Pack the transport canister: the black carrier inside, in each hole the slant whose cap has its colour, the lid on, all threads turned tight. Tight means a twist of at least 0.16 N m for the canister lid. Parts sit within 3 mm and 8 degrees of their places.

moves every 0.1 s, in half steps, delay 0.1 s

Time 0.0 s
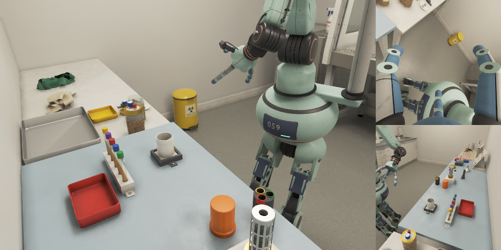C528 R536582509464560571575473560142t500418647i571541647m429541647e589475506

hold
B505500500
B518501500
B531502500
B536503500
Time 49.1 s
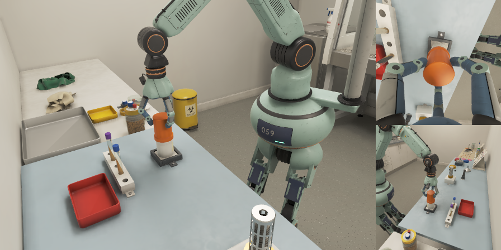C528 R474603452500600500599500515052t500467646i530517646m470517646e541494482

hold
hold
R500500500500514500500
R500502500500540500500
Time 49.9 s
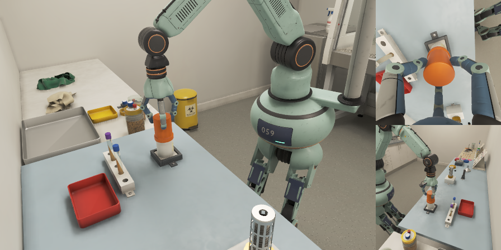C528 R474603452500600500591500458052t500467646i531516646m471518646e541494482

R499504498500604500500
R497504499500606500500
R497504499500608500500
R499506498500604500500
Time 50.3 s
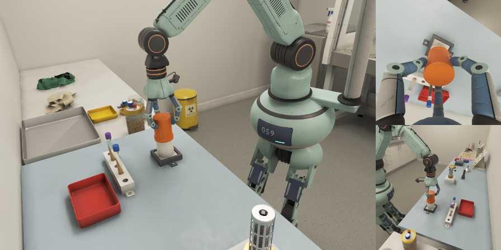C528 R474603452500600500534500406052t500467646i530517646m470517646e541494482

R499506498500606500500
R497504499500606500500
R497504499500606500500
R497504499500610500500
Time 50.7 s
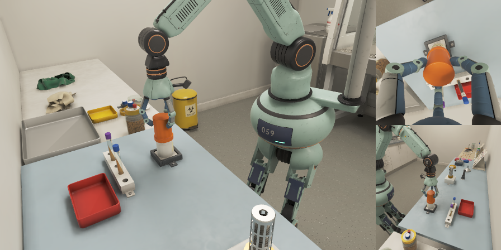C528 R474603452500600500457500410052t500467646i530517646m470517646e541494481

R497504499500610500500
R497504499500608500500
R498506501500608500500
R498504501500606500500
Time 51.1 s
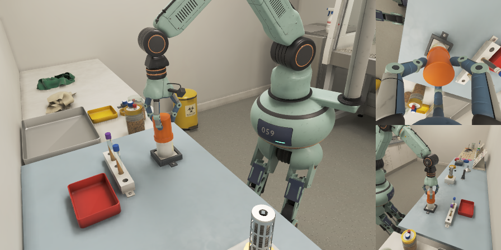C528 R474604452500600500402500478052t500467646i530517646m470517646e541494481

R498504501500608500500
R497504499500606500500
R497504499503606501500
R498506501503608501500
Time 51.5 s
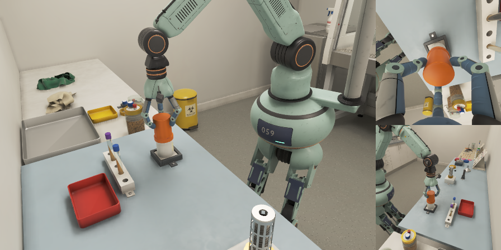C528 R474604452500600500411500546052t500466646i530517646m470517646e541494482

R498504501500608500500
R498504501500610500500
R498504501500610500500
R498504501501608502500
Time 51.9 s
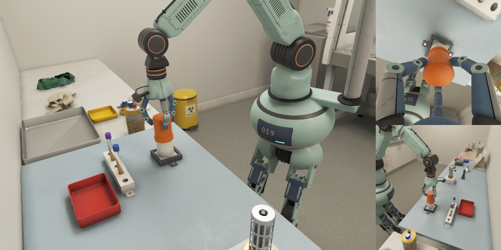C528 R474604452500600500481500598052t500466646i530517646m470517646e541494481

R498504501503606501500
R497504499502602499500
R498504501500596500500
R498504501500584500500
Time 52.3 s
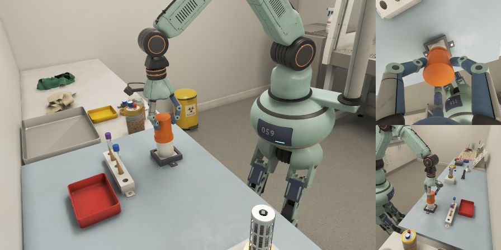C528 R474604452500600500554500584052t500467646i530517646m470517646e541494481

R498504501500570500500
R498504501500546500500
R498504501502520499500
hold
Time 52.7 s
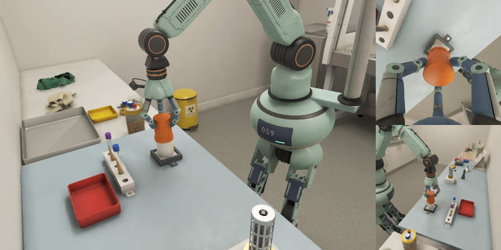C528 R474604452500600500580500561052t500467646i530517646m470517646e541494482

R500504500500500500500
hold
R500500500
hold
hold
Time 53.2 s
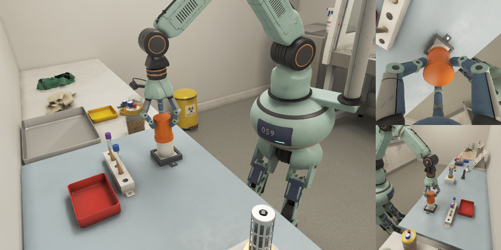C528 R474604452500600500580500560052t500467646i530517646m470517646e541494481

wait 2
R498502501t500512496i485491495m514492495
R498504501500498500500t500501500i498499500m502499500
R498504501500496500500t500498500i502501500m499501500
R498504501500492500500t500496500i504502500m497502500
R500504500500470500500t500496500
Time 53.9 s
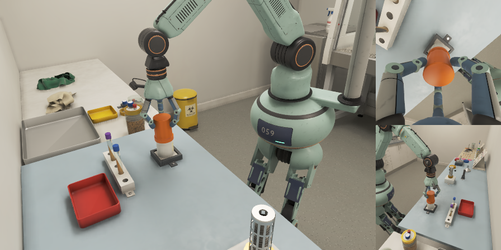C528 R474604452500600500579500561055t500465646i530518646m468517646e541494481

R500502500500444500500
R500500500500418500500
R500500500500400500500i502501500
R500500500500390500500t500499500m499501500
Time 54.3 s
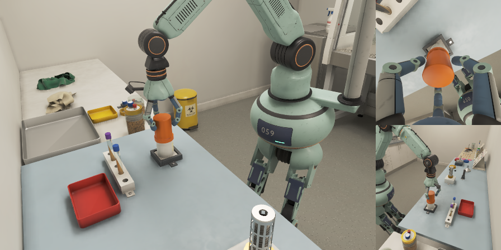C528 R474604452500600500550500587062t500461646i534519646m466519646e541494481

R500500500499390498500t500498501
R500500500499390498500m499501501
R500500500498390501500
R500500500498390501500
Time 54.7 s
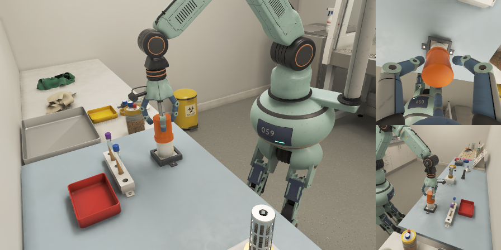C528 R474604452500600500471500596065t500460647i535520646m465520646e540494481

R500500500500388500500
R500500500500388500500
R500500500500388500500
R500500500500388500500
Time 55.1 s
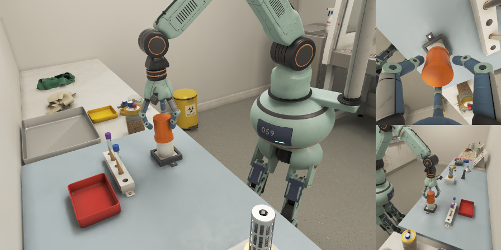C528 R474604452500600500406500534065t500459647i535520646m465520647e541494481

R500500500499388498500
R500500500499390498500
R500500500500390500500
R500500500500390500500
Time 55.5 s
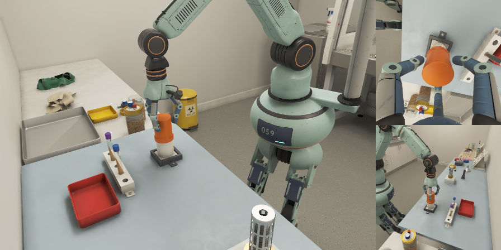C528 R474604452500600500408500462065t500459647i535520646m465520647e541494481

R500500500500390500500
R500500500500388500500
R500500500500390500500
R500500500499388498500
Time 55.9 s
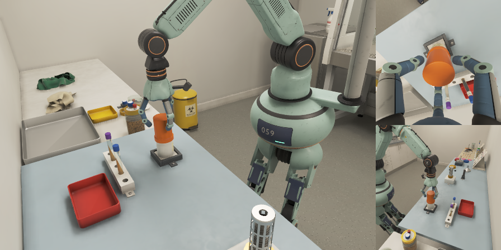C528 R474604452500600500465500406065t500459647i535520646m465520647e541494481

R500500500499390498500
R500500500498390501500
R500500500498388501500
R500500500500388500500
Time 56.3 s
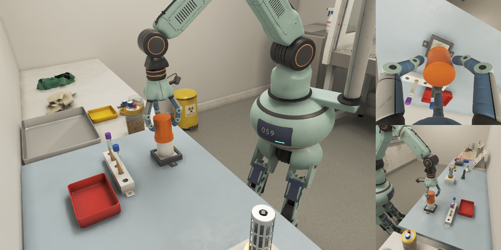C528 R474604452500600500546500411065t500459647i535520646m465520647e541494481

R500500500500392500500
R500500500500398500500
R500500500500410500500
R500500500500424500500
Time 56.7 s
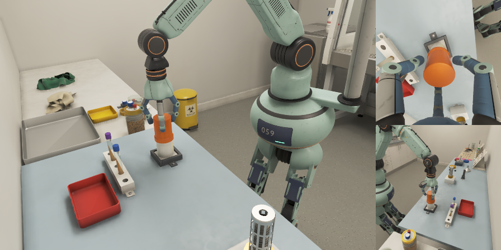C528 R474604452500600500598500479065t500459647i535520646m465520647e541494481

R500500500498438501500
R500500500498464501500
R500500500500488500500
hold
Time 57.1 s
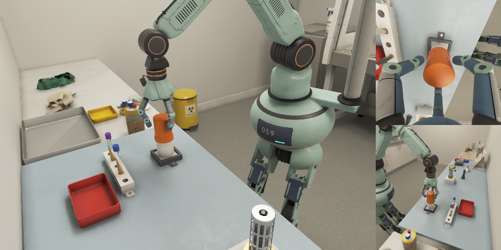C528 R474604452500600500599500516065t500459647i535520646m465520647e541494481

hold
R500500500500502500500t500505500i491495501m505498500
hold
R500500500500504500500t500505500i496498500m505498500
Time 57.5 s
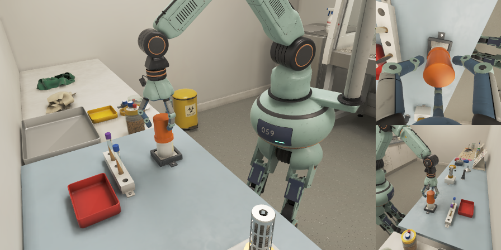C528 R474604452500600500599500516060t500462647i532519647m467519647e541494481

Rt500505500i500500499m501500500
R500500500500504500500t500505500
Rt500508498i488493497m511493497
R500502500500518500500t500515495i477487492m521487492
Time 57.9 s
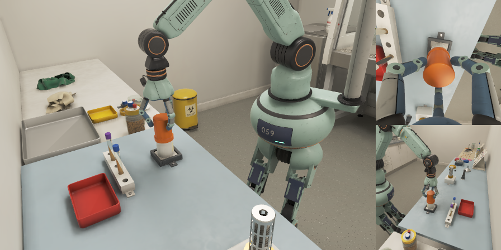C528 R474604452500600500599500513056t500466647i532518647m468520647e541494481

R500502500500542500500t500521491i469482486m529482486
R500502500500568500500i470484486
R499504498500590500500m528483487
R499502498500604500500
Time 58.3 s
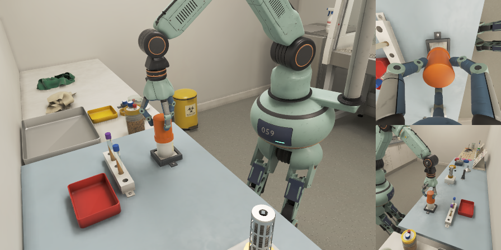C528 R474605452500600500599500484052t500468646i529516646m469519646e541494481

R499502498500608500500
R499502498500610500500
R499502498500608500500
R497504499500608500500
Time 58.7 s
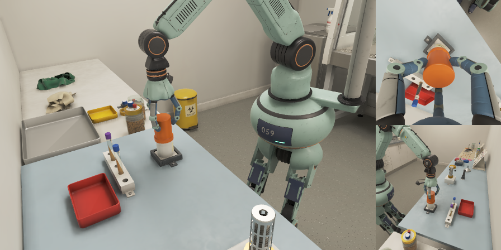C528 R474605452500600500558500419052t500467646i529516646m470519646e541494481

R497502499500608500500
R497502499502606499500
R497502499503606501500
R498502501501606502500
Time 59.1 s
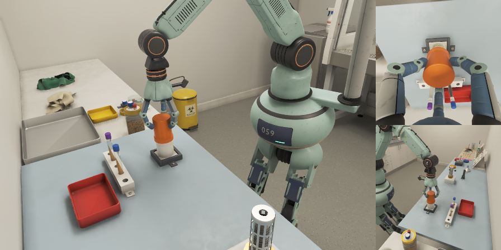C528 R474605452501600500473500404052t500467646i529516646m470519646e540495481

R500504500501606502500
R498502501500606500500
R498502501500608500500i470486486m527482487
R498502501501610502500
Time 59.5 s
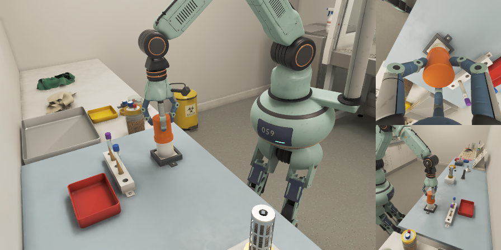C528 R474605452501600500412500452052t500467646i529516646m470518646e540494481

R498502501503608501500
R498502501500606500500
R498502501500606500500
R498502501500604500500
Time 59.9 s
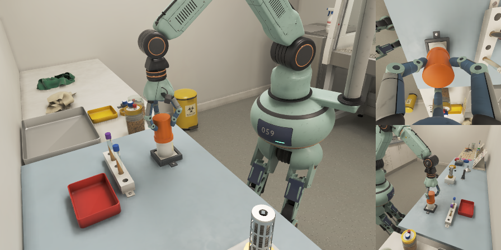C528 R474605452500600500405500530052t500467646i528516646m469517646e540494481

R500502500502606499500i472486487m528484487
R500500500503606501500
R500502500503608501500
R500502500500610500500
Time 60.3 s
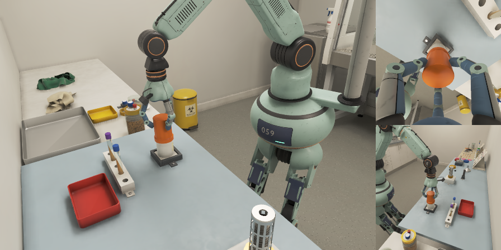C528 R474605452500600500445500584052t500467646i528516646m469517646e540495481

R501500502500610500500
R501500502500608500500
R500502500500600500500
R500502500502594499500
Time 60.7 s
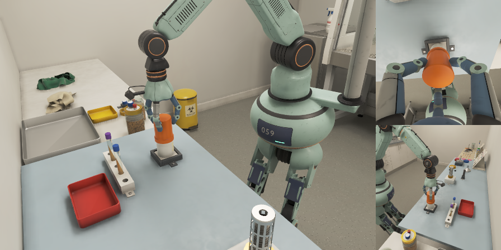C528 R474605452500600500523500597052t500467646i528516646m469517646e540494481

R500500500502582499500
R500502500500568500500m528485487
R500502500500546500500
R500502500500520500500
